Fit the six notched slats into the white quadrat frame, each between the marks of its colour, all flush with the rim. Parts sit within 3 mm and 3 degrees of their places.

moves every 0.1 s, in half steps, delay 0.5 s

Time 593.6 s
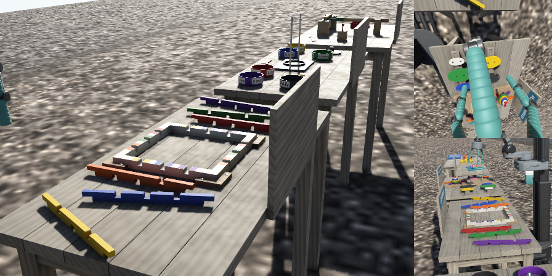C521 R421550388511599494596491527128e357457395

hold
B500502500
B500506500
B500512500
B500519500
B499526500
B499532500
B500537500
B500543501
B499548501
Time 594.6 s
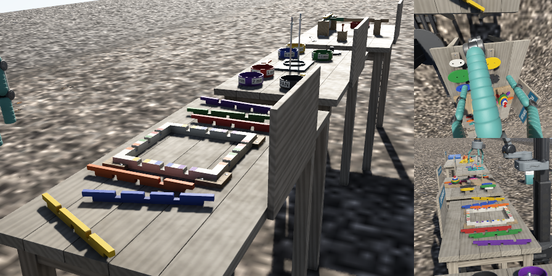C521 R423550392511599494596491527128e359457399

B499553500
B499557500
B499560500
B499564500
B499567501
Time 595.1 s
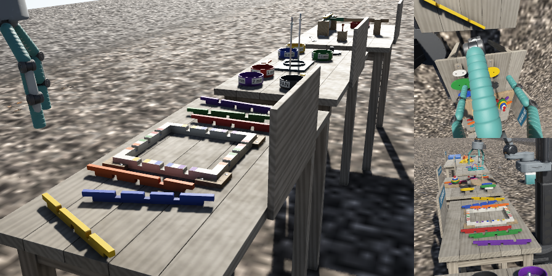C521 R432550411511599494596491527128e368457418

B499570501
B499571500
B499573500
B499573501
B499574501
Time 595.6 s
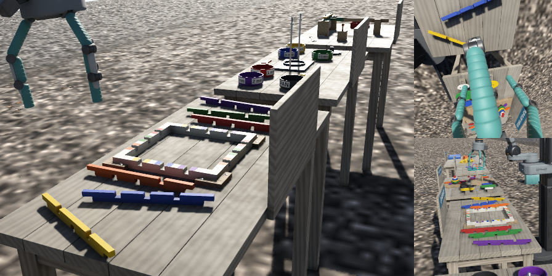C521 R445550442511599494596491527128e381457448

B499574500
B500573500
B500571500
B499569501
B499567501
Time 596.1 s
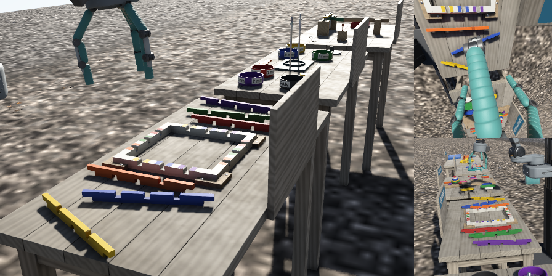C521 R462550478511599494596491527128e398457484

B499563500
B499560500
B500557500
B500552500
B499547500
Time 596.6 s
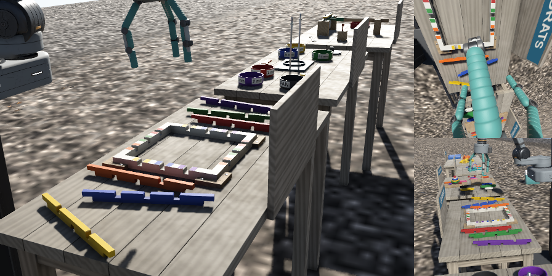C521 R478550513511599494596491527128e414457519

B499542501
B500536501
B500530500
B500525500
B500519500
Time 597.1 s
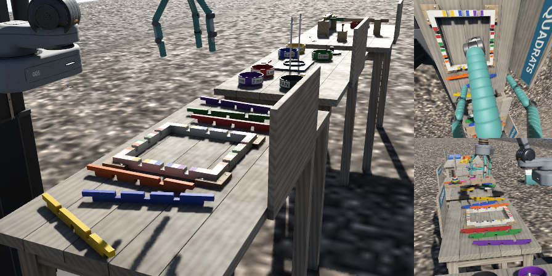C521 R490550540511599493596491527128e426457546

B500512500
B500505500
hold
hold
hold
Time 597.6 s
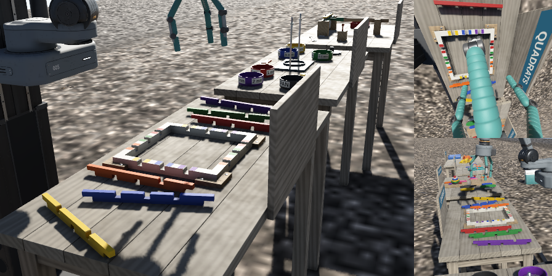C521 R497550555511599493596491528128e433457561

hold
R493500479501514493460
R485500450503532483460
R475498415506552469460
R468498391507568459460
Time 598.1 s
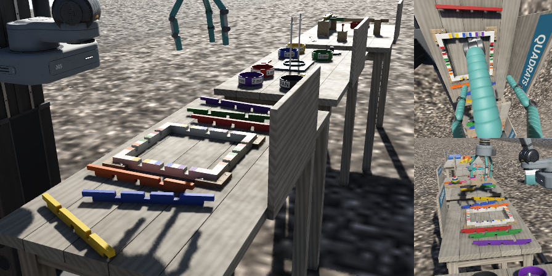C521 R497550556511599494596491528128e433457562

R463500379507574459460
R463500379506574463460
R464502381509574472460
R463504379513574479460
R461506378520574486460
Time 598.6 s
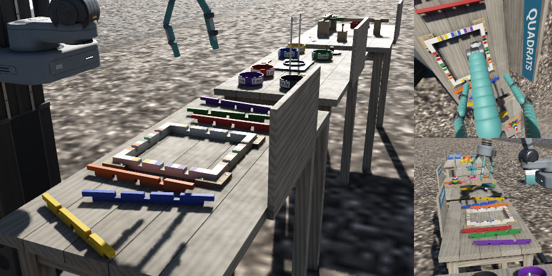C521 R493550539529595490595470492107e419454557

R459508381527572490461
R459510381538570490500
R460512385545566486500
R463516391548562483500e505518394
R467518401547556482500e501524393
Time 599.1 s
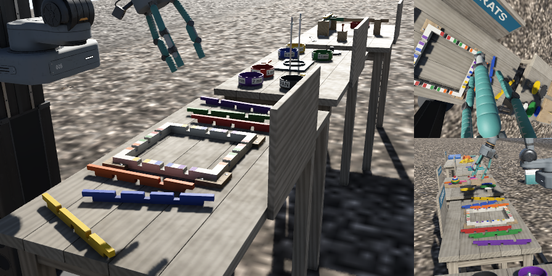C521 R482551507540589476557456431061e411454552

R478522426535542485500e497524414
R485522453520528489500
R493514479509514494500
hold
hold
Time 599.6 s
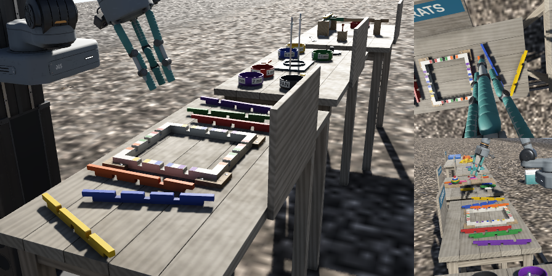C521 R471555475540591493496494400032e413458525

hold
R500506500
R500518500e501516501
R500530503e500530503
R500540503e499540501
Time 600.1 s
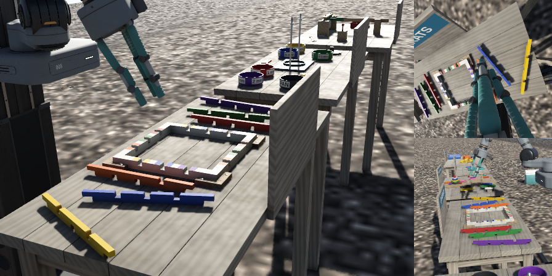C521 R470558470543590495487501401032e413461518

R500546500e500542497
R499550499e501544496
R500544500e501542499
R500540500e500540500
R500540500e500540500
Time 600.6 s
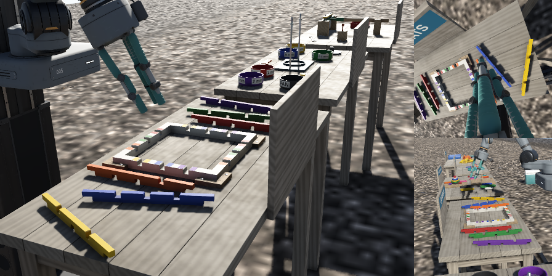C521 R470564471542590495487500401032e413466518

R500542500e500540500
R500540500e500540500
R500540500e500540500
R500538500e500540500
R500540500e500540500
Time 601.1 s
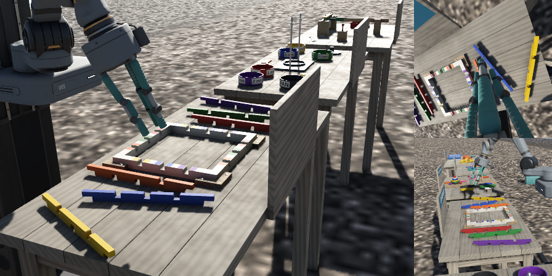C521 R470576471543590495487500401032e413477517

R500540500e500540500
R500540500e500540500
R500536500e500540503
R500538500e500542503
R500544500e500544500
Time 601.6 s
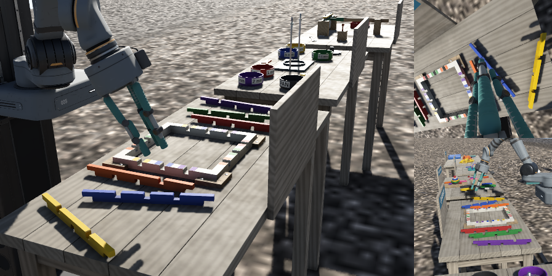C521 R470587471543590495487500401032e413488517

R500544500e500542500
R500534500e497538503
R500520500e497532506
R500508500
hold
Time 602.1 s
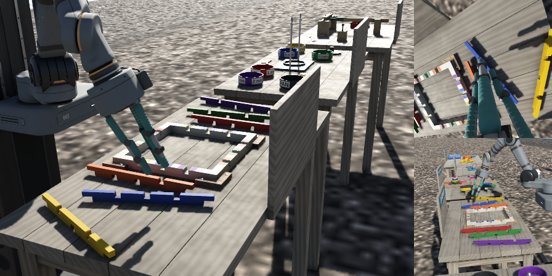C521 R470598471542590495487500401032e413499517

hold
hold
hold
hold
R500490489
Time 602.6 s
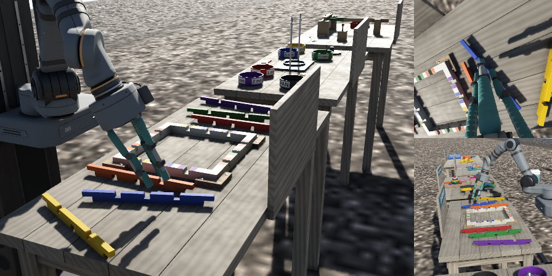C521 R470603471543590495487500401032e413506518

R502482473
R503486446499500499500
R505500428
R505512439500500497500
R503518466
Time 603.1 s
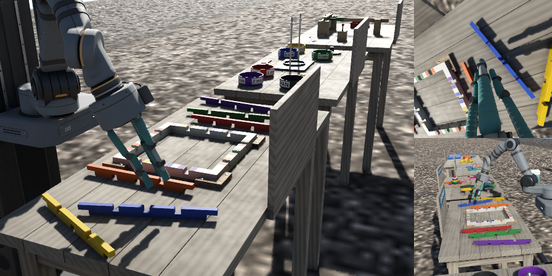C521 R470602470542590495487500401032e413506518

R502512487
hold
hold
hold
R502494487
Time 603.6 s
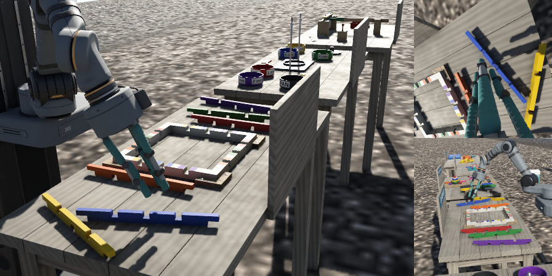C521 R471603456543590495488501401032e414511507

R503492475499500499500
R503500469
R502508473
R503506483
hold
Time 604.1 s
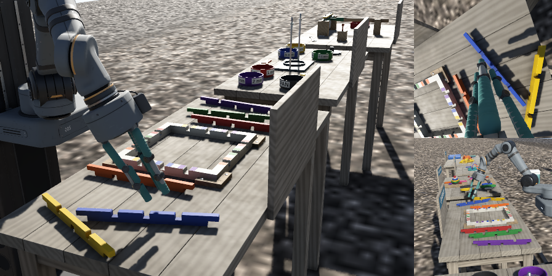C521 R471603455544590494487500401032e414512507

hold
hold
R506506503
R510514504500500500497
R508538503
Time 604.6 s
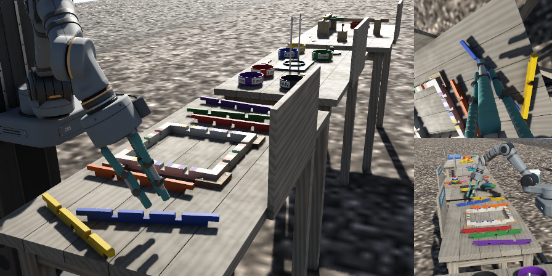C521 R472603449544589494487500401032e414514503

R504560501500500500495
R500550500
R500524500
R499506501
hold
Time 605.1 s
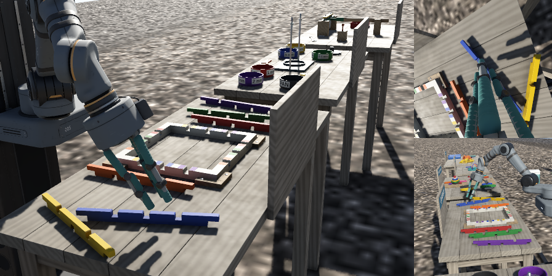C521 R473607450544589494487500401029e416515502

hold
R500500500500500500475
hold
R500502500
hold
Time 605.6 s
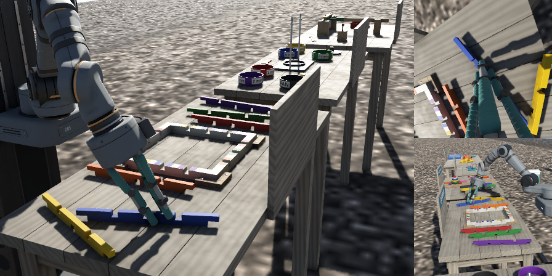C521 R473614450544589494487500401025e417517500

hold
hold
hold
hold
R500470500
R500440506500498500500
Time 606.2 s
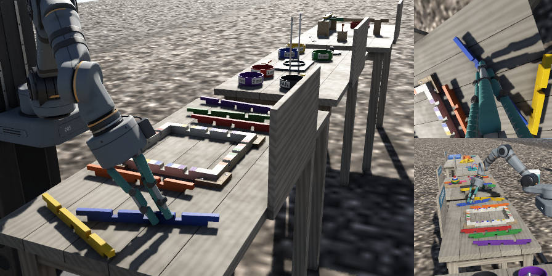C521 R473614450544589494487499401020e417517500

R507436538500486500500
R516454577500472500500
R525472608500460503500
R526482626500454503500
R523488632500450503500
R521492633501450501500
